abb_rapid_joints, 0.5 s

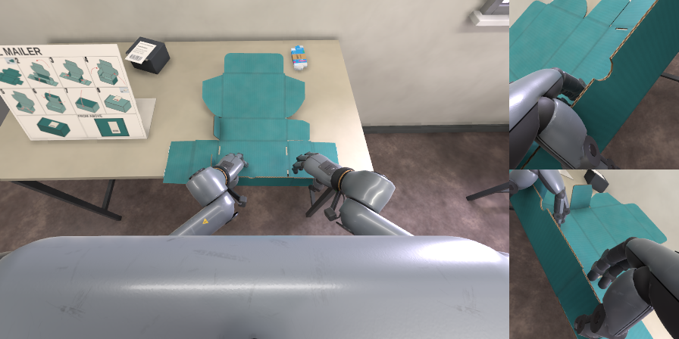R joints -23 55 -37 132 6 -33 26, 361 -152 872, 14 10 -99, 81 56 17, 48, tips 17 14 124, 26 79 125, 6 79 125, -16 80 121. L joints -13 26 -48 116 -14 -55 35, 382 60 817, 3 0 -100, -93 36 -2, 96, tips 18 8 122, 29 -106 124, 6 -108 124, -18 -107 121. Torso joints 753. Base. Head 0 65. Camera 105 0 1485, 42 0 -91, 0 -100 0
T_ROB_R: MoveAbsJ [-22.8,55.2,-37.1,132.3,5.6,-32.9,25.6], vmax, fine, tool0;
T_ROB_R: g_MoveTo 48.2;
T_ROB_R: Set_thumb [16.5,14.3,123.6];
T_ROB_R: Set_index [26.5,79.0,124.9];
T_ROB_R: Set_middle [5.6,78.9,124.6];
T_ROB_R: Set_ring [-15.5,79.6,121.2];
T_ROB_L: MoveAbsJ [-13.2,25.8,-48.4,115.6,-14.3,-54.9,35.0], vmax, fine, tool0;
T_ROB_L: g_MoveTo 96.0;
T_ROB_L: Set_thumb [17.6,7.9,122.4];
T_ROB_L: Set_index [29.0,-105.7,123.6];
T_ROB_L: Set_middle [5.6,-107.5,124.4];
T_ROB_L: Set_ring [-18.0,-107.1,121.3];
Set_torso [752.7];
Set_base [0.0,0.0,0.0];
Set_head [0.0,65.4];

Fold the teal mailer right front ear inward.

T_ROB_R: MoveAbsJ [-7.5,53.8,-41.5,125.2,15.2,-35.3,23.3], vmax, fine, tool0;
T_ROB_R: g_MoveTo 48.0;
T_ROB_R: Set_thumb [16.6,14.2,123.6];
T_ROB_R: Set_index [26.6,78.9,124.9];
T_ROB_R: Set_middle [5.6,78.2,124.5];
T_ROB_R: Set_ring [-15.6,79.1,121.3];
T_ROB_L: MoveAbsJ [-11.4,25.5,-48.3,113.8,-10.6,-57.2,33.9], vmax, fine, tool0;
T_ROB_L: Set_thumb [17.4,9.0,122.4];
T_ROB_L: Set_index [28.6,-105.9,123.7];
T_ROB_L: Set_middle [5.6,-107.1,125.6];
T_ROB_L: Set_ring [-18.4,-106.9,121.5];
Set_base [0.1,0.0,0.0];
